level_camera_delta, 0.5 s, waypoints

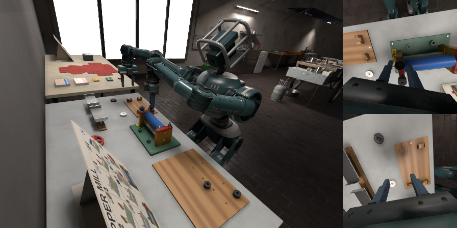R -243 363 1010, 0 100 1, 83 0 55, 55. L -65 382 799, 0 100 0, 22 0 -98, 38. Base. Camera 522, 5 48 88, 99 -11 0

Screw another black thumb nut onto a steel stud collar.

R500500500 L541487436500455500500 B500500500
